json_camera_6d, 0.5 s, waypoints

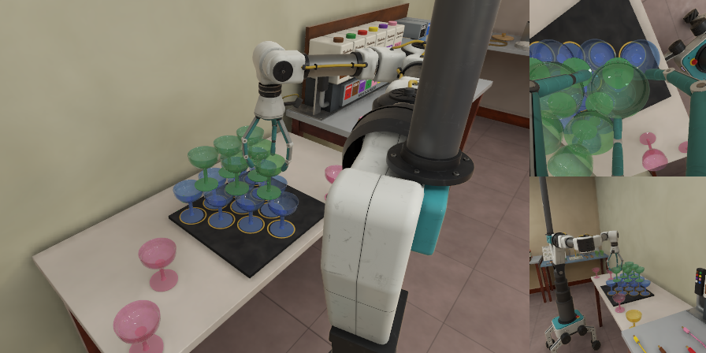R 13 -45 1043, 0 84 55, -21 53 -82, 91, tips 0 -52 199, 45 26 200, -45 26 200. Base. Camera 771, 0 -84 -55
{"arm": {"position": [0.013, -0.045, 1.043], "rotation": [0.977, 0.119, -0.178, -0.214, 0.533, -0.819], "gripper": 0.091, "thumb": [0.000, -0.052, 0.199], "index": [0.045, 0.026, 0.200], "middle": [-0.045, 0.026, 0.200]}, "base": [0.000, 0.000, 0.000]}

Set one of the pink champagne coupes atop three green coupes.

{"arm": {"position": [-0.025, -0.074, 0.994], "rotation": [0.977, 0.119, -0.178, -0.214, 0.532, -0.819], "gripper": 0.099, "thumb": [0.000, -0.056, 0.199], "index": [0.048, 0.027, 0.200], "middle": [-0.048, 0.028, 0.200]}, "base": [0.000, 0.000, 0.000]}
